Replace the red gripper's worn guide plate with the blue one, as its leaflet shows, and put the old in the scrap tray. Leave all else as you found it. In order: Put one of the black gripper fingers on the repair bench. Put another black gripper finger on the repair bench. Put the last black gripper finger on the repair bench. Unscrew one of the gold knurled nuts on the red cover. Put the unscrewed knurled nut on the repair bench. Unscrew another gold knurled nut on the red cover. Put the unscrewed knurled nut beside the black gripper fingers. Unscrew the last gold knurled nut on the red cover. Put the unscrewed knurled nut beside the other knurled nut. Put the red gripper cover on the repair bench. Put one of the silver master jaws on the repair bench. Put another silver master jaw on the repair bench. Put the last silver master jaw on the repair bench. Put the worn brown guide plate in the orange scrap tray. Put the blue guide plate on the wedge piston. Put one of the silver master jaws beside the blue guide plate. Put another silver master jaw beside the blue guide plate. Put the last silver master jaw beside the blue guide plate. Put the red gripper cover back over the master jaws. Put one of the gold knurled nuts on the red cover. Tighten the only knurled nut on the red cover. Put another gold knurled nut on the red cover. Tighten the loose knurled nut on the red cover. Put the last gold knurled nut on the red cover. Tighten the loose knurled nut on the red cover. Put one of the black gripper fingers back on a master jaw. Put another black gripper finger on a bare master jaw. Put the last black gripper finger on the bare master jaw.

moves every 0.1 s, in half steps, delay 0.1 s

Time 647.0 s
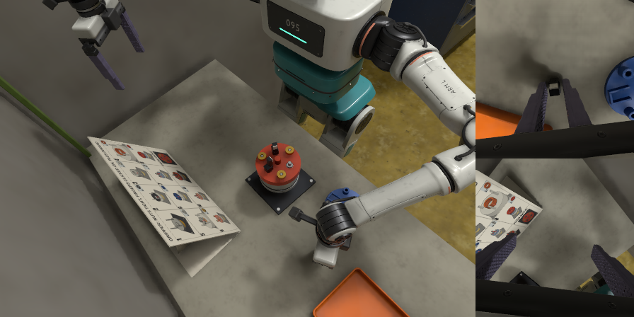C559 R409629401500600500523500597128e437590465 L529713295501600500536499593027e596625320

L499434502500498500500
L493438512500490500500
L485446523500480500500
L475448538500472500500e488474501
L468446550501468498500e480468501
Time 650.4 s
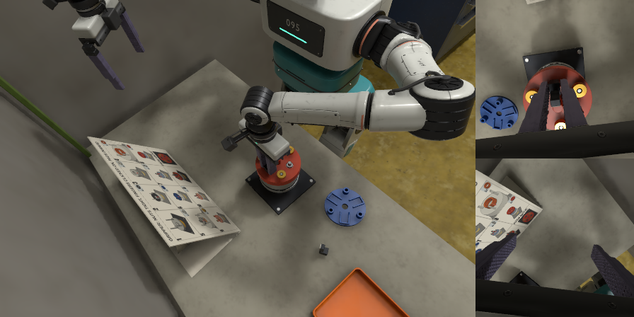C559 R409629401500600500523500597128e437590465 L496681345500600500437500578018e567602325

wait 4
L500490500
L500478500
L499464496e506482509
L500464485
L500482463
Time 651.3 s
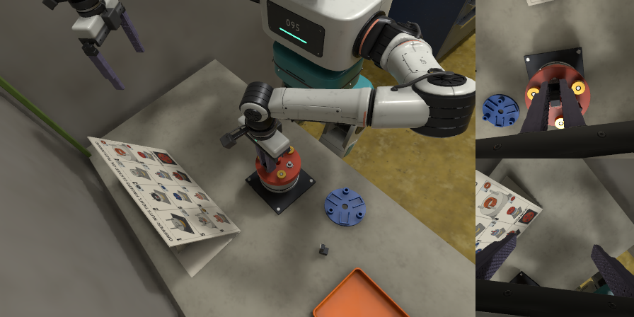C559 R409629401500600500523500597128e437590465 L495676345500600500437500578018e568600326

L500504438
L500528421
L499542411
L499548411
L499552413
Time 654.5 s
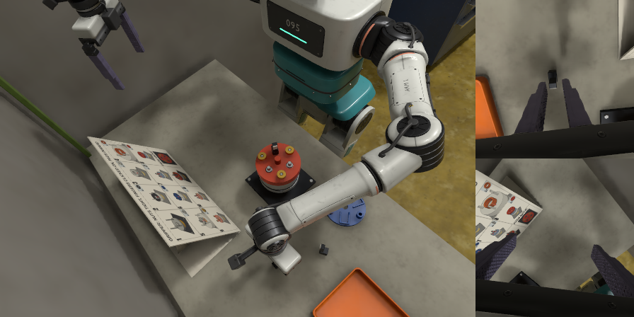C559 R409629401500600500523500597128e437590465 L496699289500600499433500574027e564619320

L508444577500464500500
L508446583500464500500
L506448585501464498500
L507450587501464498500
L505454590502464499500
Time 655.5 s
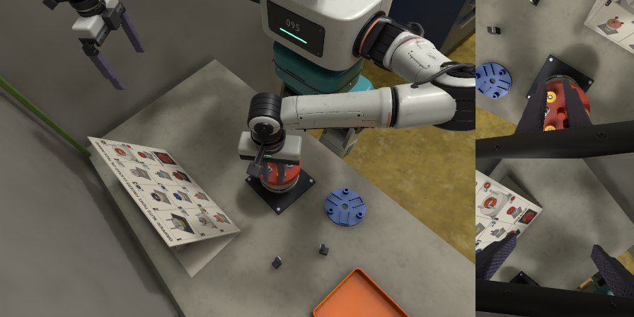C559 R409629401500600500523500597128e437590465 L499671335500600499401500517027e574597327

L508474591502466499500
L506488583502468499500
L504510561502476499500
L502536531502486499500
L501552510502494499500
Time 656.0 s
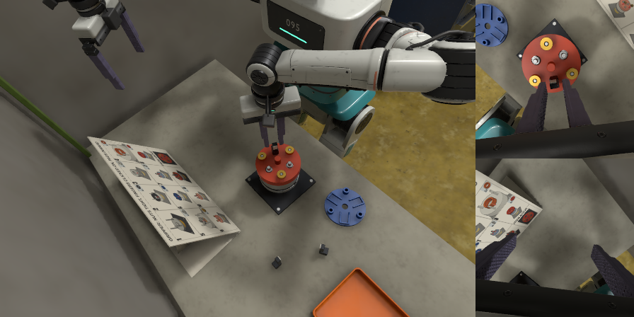C559 R409629402500600500523500597128e437590465 L501667358500600499401500487027e570589332

L501556502502498499500
L500548500e490512494
L500534500e493506498
L500520500
hold
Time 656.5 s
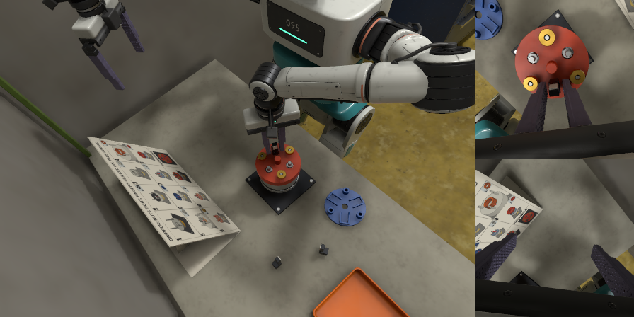C559 R408629401500600500523500597128e437590465 L501680359500600500401500484027e567592330

hold
L500498500500500500473
hold
hold
hold
hold
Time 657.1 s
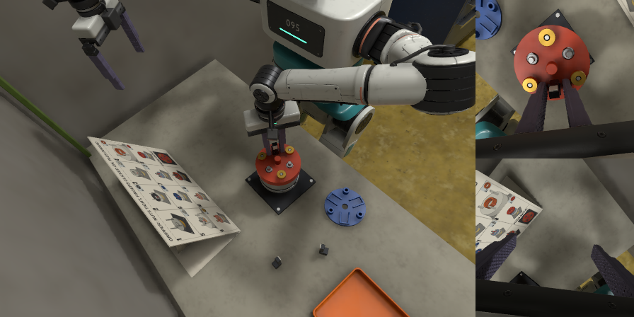C559 R409629401500600500523500597128e437590465 L501681359500600500401500484023e567593330

hold
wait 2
L500490500
L498478501
L494464502
L489464507500502500500
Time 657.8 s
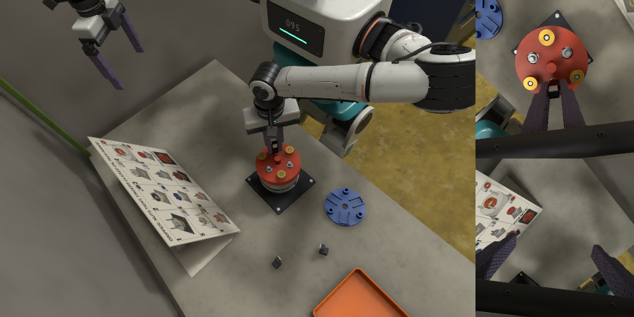C559 R409629401500600500523500597128e437590465 L500678359500600500401500484018e567592330

L470482518
L450504530500504500500
L434526540500506500500
L427540544500506500500
L425548545501506502500
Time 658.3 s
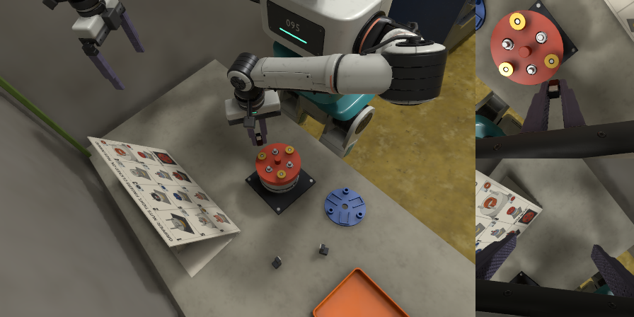C559 R409629401500600500523500597128e437590465 L490676365501600500401501487018e556591334

L427552544501506502500
L428556542501506502500
L428558542501506502500
L432560541501506502500
L434562539499508504500
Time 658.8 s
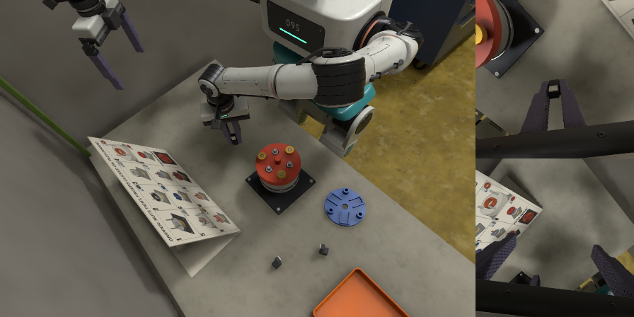C559 R409629401500600500523500597128e437590465 L468693378502600501400502494018e531599343

L436564538499508504500
L441566535501506502500
L457560524501504502500
L473548514
L487534506499502502500
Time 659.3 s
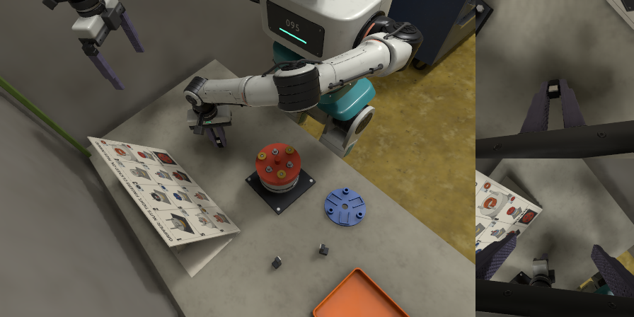C559 R408629401500600500523500597128e437590465 L453710387501600501400501499018e515613354

L498524501
L499512498
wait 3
L502500499500500500514
L502500499500500500509
L500500500
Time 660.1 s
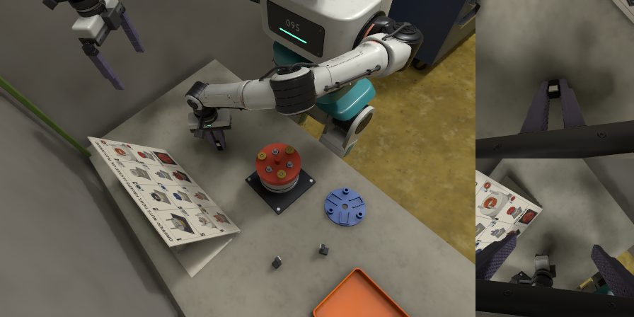C559 R409629401500600500523500597128e437590465 L452714387500600500400500500018e513617355

hold
hold
hold
L500490500
L500474500e505478503
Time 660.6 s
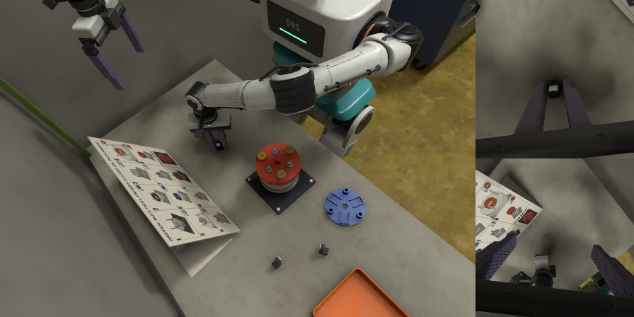C559 R409629401500600500523500597128e437590465 L452714387500600500400500500027e513617355

L500454500
L500436500
L503434495500520500500
L508442492500556500500
L517452485499582498506
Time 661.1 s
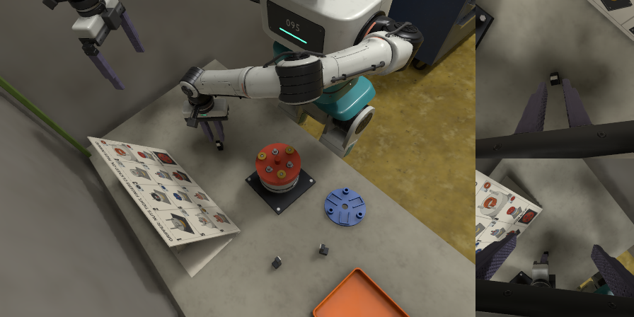C559 R409629402500600500523500597128e437590465 L453699387500600500401500512027e516609355

L523458477499590498500
L528464472502592499500
L531468471502592499500
L533472468500592500500
L533472468500592500500
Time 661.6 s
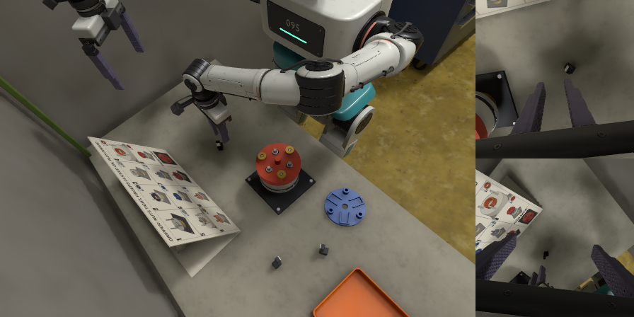C559 R409629401500600500523500597128e437590465 L460689380500600500445499584033e524607346

L535474468499590498500
L534478466499590498500
L534480466500592500500e537500469
L536480465500592500500
L536480465499592498500
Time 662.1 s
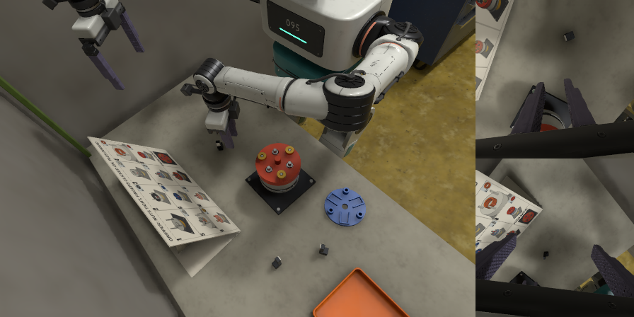C559 R409629401500600500523500597128e437590465 L470682371499600500530500595033e535607336

L536482465499592498500
L536484465500592500500
L538486465502592499500
L538486463499590498500e542506478
L538486463499590498500
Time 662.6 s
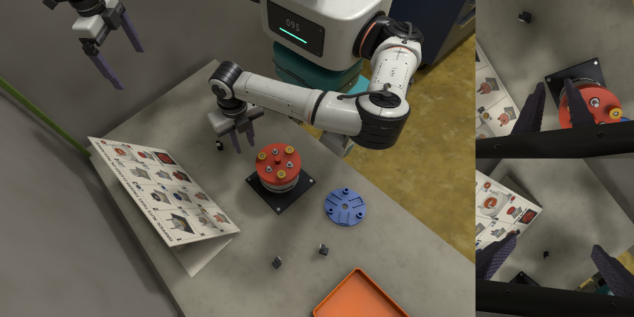C559 R409629401500600500523500597128e437590465 L480677361499600501593500537033e547610328

L538486465499592498500
L538490465500592500500
L538492463500592500500
L540492462499592498500e542508487
L540494462499592498500
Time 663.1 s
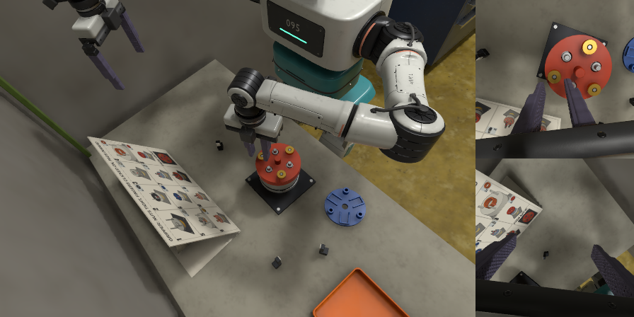C559 R409629401500600500523500597128e437590465 L491674351499600500588501452033e559614323

L538496463500592500500
L538502463500592500500
L538508463499592498500
L533518470499582498500e536514495
L520532482500566500500
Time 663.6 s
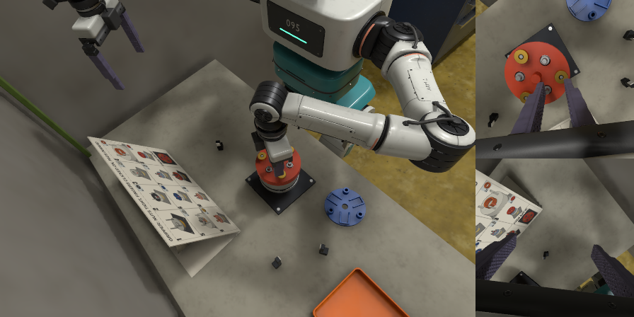C559 R409629401500600500523500597128e437590465 L502675341500600501519501402033e572619319

L510536489498544501500
L505530495
L500520500500504500467
hold
hold
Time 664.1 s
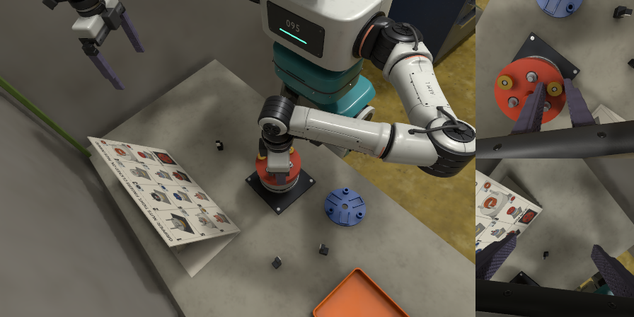C559 R409629401500600500523500597128e437591465 L504682339500600500492500400033e576623319

hold
hold
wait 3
L500500500500452500500
L500500500500406500500
L500500500500394500500
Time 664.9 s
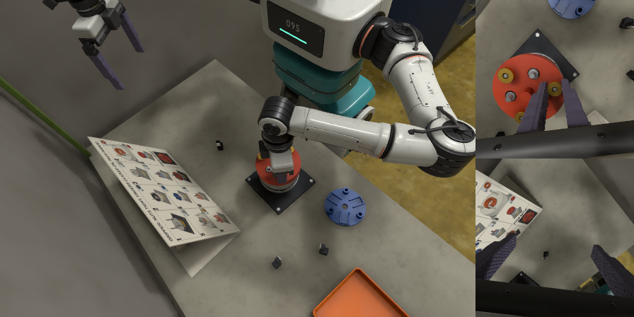C559 R409629401500600500523500597128e437591465 L504682339500600500517500402024e576623319

L500500500499392498500e502486501
L500500500499392498500
L500500500499392498500
L500500500500392500500
L500498500499392498500
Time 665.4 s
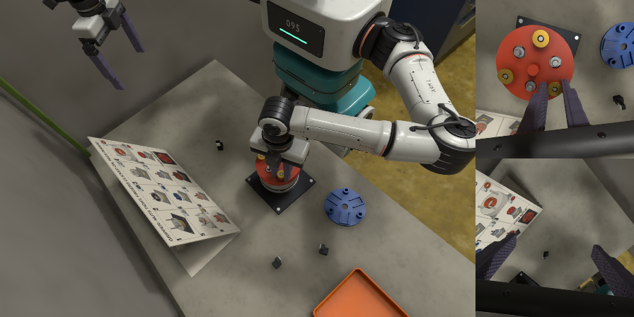C559 R409629401500600500523500597128e437591465 L504682339500600501594500465024e576621319

L500498500499392498500e502486501
L500500500500392500500
L500500500500392500500
L500498500499392498500
L500498500499392498500
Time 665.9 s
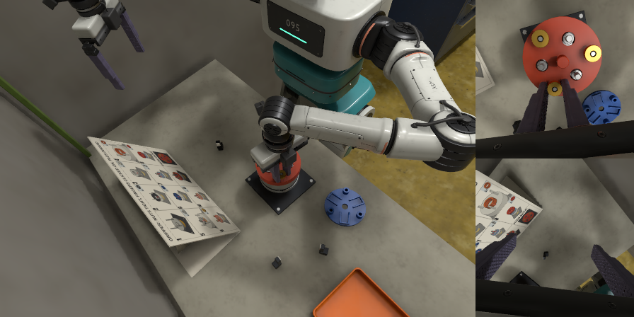C559 R409629401500600500523500597128e437590465 L504682339500600500578500563024e577619319

L500498500500392500500e501484504
L500498500500392500500
L500498500500392500500
L500498500500390500500
L500498500499390498500
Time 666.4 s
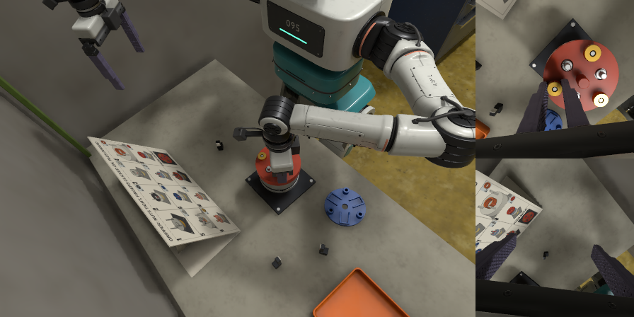C559 R409629401500600500523500597128e437591465 L504682339500600500485500599024e577616320

L499498498499392498500e499486502
L499498498500392500500
L499498498498392501500
L499498498498392501500
L499498498500392500500e497486505
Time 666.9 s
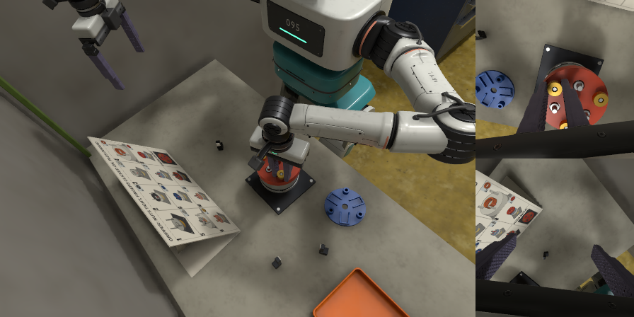C559 R409629402500600500523500597128e437590465 L504682339500600500411500546024e577614320

L499498498499392498500
L499498498499392498500
L499498498499392498500
L499498498499392498500e498480507
L499498498499400498514
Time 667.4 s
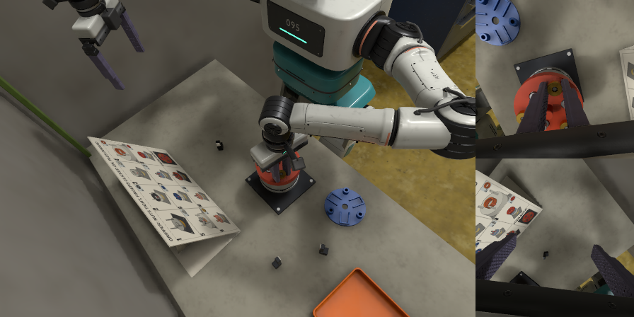C559 R409629402500600500523500597128e437590465 L504682339500600501421500439024e577611321

L499498498499438498510
L499498498499478498500
hold
L500500500
hold
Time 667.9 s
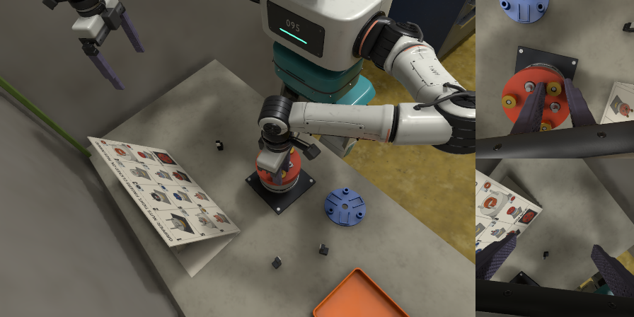C559 R409629401500600500523500597128e437590465 L504682339500600500450500413034e577608322

L502500501500508500500
L502500499500546500500
L500500500500588500500
L500500500500606500500
L500500500500608500500
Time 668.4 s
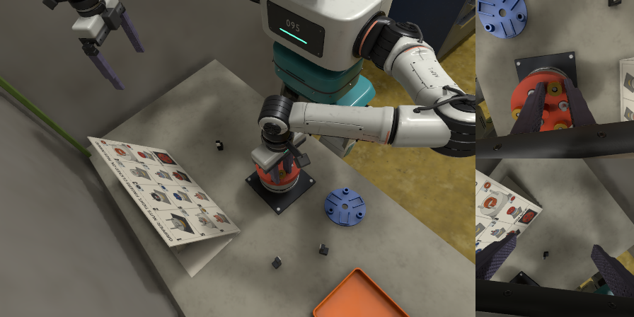C559 R409629401500600500523500597128e437590465 L504682339500600500417500444034e577610321

L500500500500608500500e499506498
L500502500500608500500
L500500500500608500500
L500500500500608500500
L500500500500608500500e499506498
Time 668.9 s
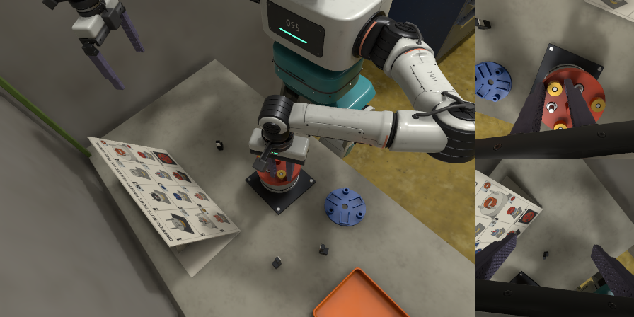C559 R409629401500600500523500597128e437590465 L504682339500600500410500543034e577613320

L500500500502608499500
L500500500502608499500
L500500500501608502500
L500500500501608502500e502506499
L500500500500608500500
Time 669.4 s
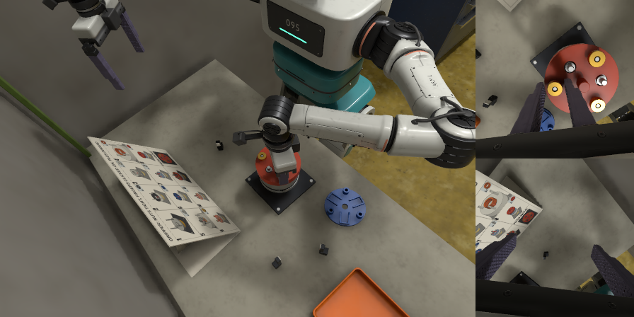C559 R408629401500600500523500597128e437590465 L504682339500600500492500600034e577616320

L500500500500608500500
L500500500500608500500
L500500500500608500500e498506499
L500500500500608500500
L500500500500608500500
